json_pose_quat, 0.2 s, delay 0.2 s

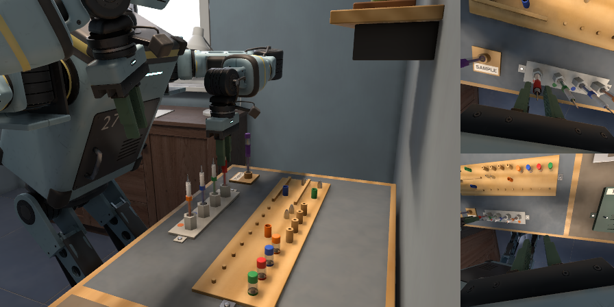R 357 -278 283, 0 25 -97, 24 -94 -24, 26. L 343 94 107, 0 0 -100, 0 -100 0, 26. Base. Camera 742 -757 414, -39 87 -30, 92 40 -2
{"right": {"position": [0.357, -0.278, 0.283], "rotation": [0.123, -0.985, -0.121, -0.015], "gripper": 0.026}, "left": {"position": [0.343, 0.094, 0.107], "rotation": [0.001, 1.000, -0.001, -0.001], "gripper": 0.026}, "base": [0.000, 0.000, 0.000]}

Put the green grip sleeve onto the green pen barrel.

{"right": {"position": [0.357, -0.278, 0.282]}, "left": {"position": [0.345, 0.095, 0.136]}}
